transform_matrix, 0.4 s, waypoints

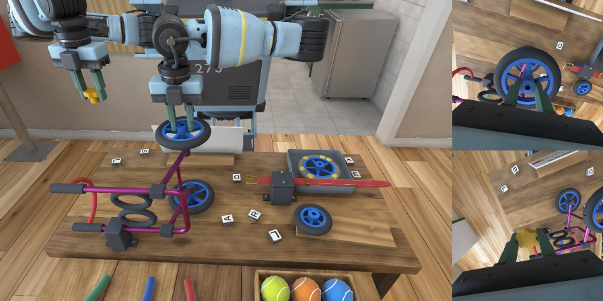R 420 -316 1121, 1 0 -100, 14 99 0, 36. L 468 -95 1060, 0 1 -100, 2 100 1, 29. Base. Camera 1026 21 1407, -80 -1 -61, -1 100 -1
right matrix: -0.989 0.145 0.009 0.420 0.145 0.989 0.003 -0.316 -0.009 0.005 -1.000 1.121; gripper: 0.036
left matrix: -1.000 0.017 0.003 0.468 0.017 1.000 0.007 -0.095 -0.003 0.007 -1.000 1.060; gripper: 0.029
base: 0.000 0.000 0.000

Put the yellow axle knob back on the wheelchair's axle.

right matrix: -0.989 0.146 0.004 0.420 0.146 0.989 0.011 -0.315 -0.002 0.012 -1.000 1.120; gripper: 0.001
left matrix: -1.000 0.008 -0.010 0.467 0.008 1.000 0.003 -0.095 0.010 0.003 -1.000 1.034; gripper: 0.001
